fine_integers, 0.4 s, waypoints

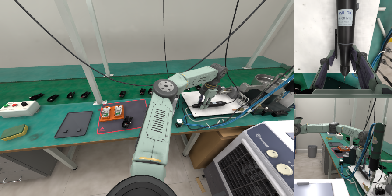R 721 -441 24, -1 0 -100, -100 0 1, 42. Base. Camera 240 -10 544, 75 -9 -66, -12 -99 0
72078,-44077,2352,22215,-22154,-77,4201,0,0,0

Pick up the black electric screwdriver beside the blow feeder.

72121,-44648,2155,22212,-22155,-69,4201,4,22,1
